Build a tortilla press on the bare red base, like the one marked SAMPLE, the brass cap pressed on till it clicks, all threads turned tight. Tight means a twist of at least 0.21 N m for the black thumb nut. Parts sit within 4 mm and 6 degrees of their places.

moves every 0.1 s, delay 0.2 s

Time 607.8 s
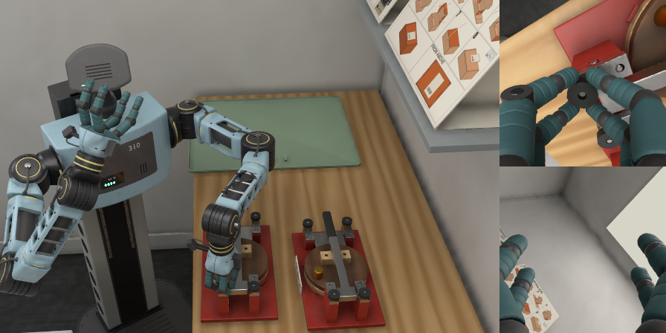C539 R432663515536424555458434437099t519442631i519558631m481558631r481442631e367765484 L485788495500600500559500581006t519510631i519489631m481489631r481511631e506741568

L500500501500573500500m500499500
L500500501500573500500
L500499501500572500500t500501500
L500500501500572500500e498501497
L500500501500572500500
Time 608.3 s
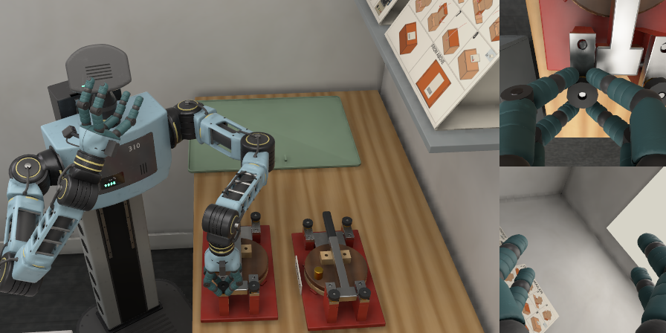C539 R432663515536425555458434437099t519442631i519558631m481558631r481442631e367765484 L485788495500600500599500484006t518511631i519489631m481489631r481511631e506741568

L499500502500573500500
L499499502500573500500t500507500i500495499m500494500r500506500e499498500
L500499502499572500500t500508500m500493500
L500499501499564500500t500507500i500496500m500493500
L500500501500523500500t500501500m500498500r500502500
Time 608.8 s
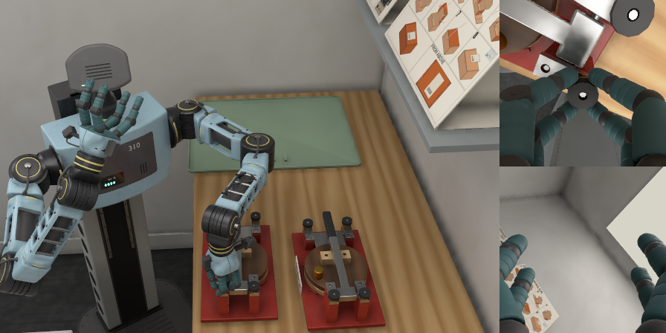C539 R432663515536425555458434437099t519442631i519558631m481558631r481442631e367766484 L485788495500600501530501405014t518516631i519486631m481485631r481514631e506741568

L500500501500477500500t500498500
L500500501500444500500m500501500e499499499
L500499502500431499500m500501500
L499499502500428499500
L499499502500428500500e499499499
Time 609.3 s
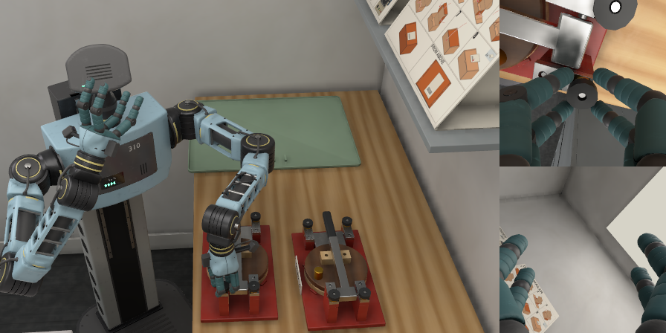C539 R432663515536424555458434437099t519442631i519558631m481558631r481442631e367765484 L485789495500600500553500416017t518517631i519484631m481483631r481516631e506741568

L499500501500428500500
L500499501500427500500
L500500501500427500500e499500499
L500499501500427500500
L500499501500428500500e499496500
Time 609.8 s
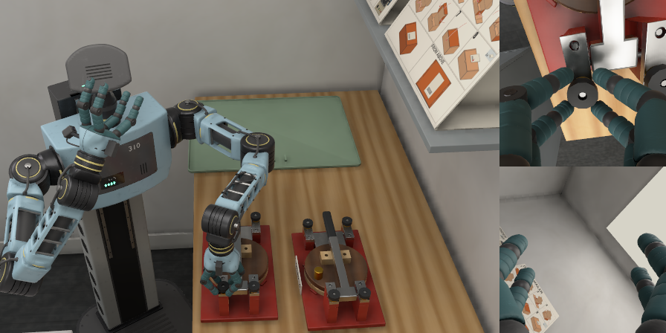C539 R432663515536425555458434437099t519442631i519558631m481558631r481442631e367765484 L485789495500600500599500510016t518516631i519484631m481483631r481516631e506741568

L500500501500428500500
L500500501500428500500
L500499501499427500500
L500499502499427500500e501499501
L500499502500427500500
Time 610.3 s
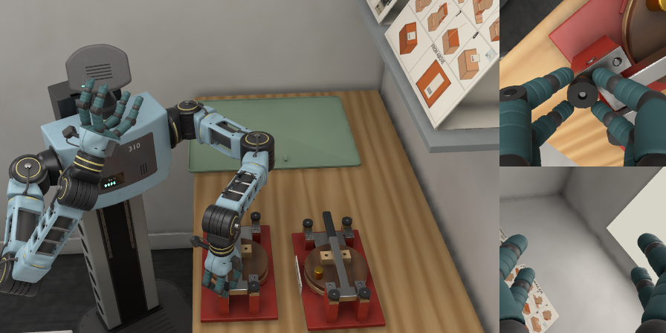C539 R432663515536425555458434437099t519442631i519558631m481558631r481442631e367765484 L485789495500600500536500593016t518516631i519484631m481483631r481516631e506741568

L499499502500428500500
L499499501500428500500e499498500
L499500501500428500500
L500499501500427500500
L500500502500427500500e499497499
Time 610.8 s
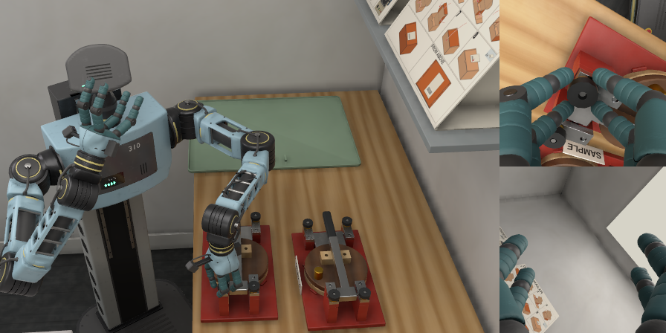C539 R432663515536425555458434437099t519442631i519558631m481558631r481442631e367765484 L485788495500600500432500574016t518516631i519484631m481483631r481516631e506740568

L500500502500428500500
L500500501500428500500
L500499501500428500500t500495500i500505500m500504500r500495500
L499499501500427499500e498497499
L499499501500431499500m500505500
